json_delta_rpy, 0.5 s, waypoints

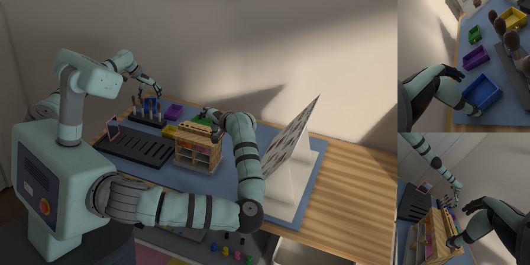R 541 -98 1012, 13 48 -87, 23 84 50, 68, tips 13 -1 105, 18 79 105, 3 80 105. L 695 414 850, -1 -1 -100, -74 67 0, 75, tips 13 4 105, 18 -83 105, 3 -82 106. Base. Camera -301 -885 1799, 58 57 -58, 71 -70 2

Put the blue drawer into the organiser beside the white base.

{"right": {"position": {"x": -0.6, "y": 0.1, "z": 0.0}, "thumb": {"thumb_x": 0.1, "thumb_y": 0.1, "thumb_z": 0.0}, "index": {"index_x": 0.0, "index_y": 0.4, "index_z": 0.0}, "middle": {"middle_x": 0.2, "middle_y": 0.3, "middle_z": -0.1}}, "left": {"position": {"x": 0.9, "y": -1.1, "z": -41.8}, "rotation": {"roll": 0.5, "pitch": -0.5, "yaw": 1.0}, "grip": 0.92, "index": {"index_x": 0.0, "index_y": -0.2, "index_z": 0.0}, "middle": {"middle_x": 0.0, "middle_y": 0.6, "middle_z": 0.2}}}
